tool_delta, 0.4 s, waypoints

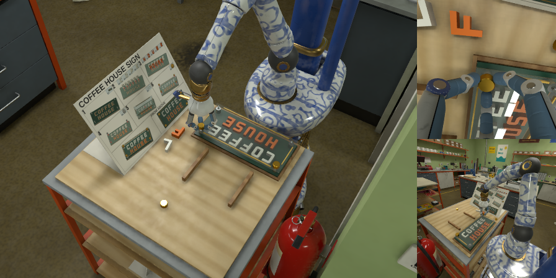R -16 1140 964, 0 100 1, 80 0 60, 23, tips 0 -19 147, 17 10 147, -18 10 146. Base. Camera 1209, 1 79 62, 100 -1 0

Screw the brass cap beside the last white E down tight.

R500500500500500556482t500508497i488493495m509494496 B500500500
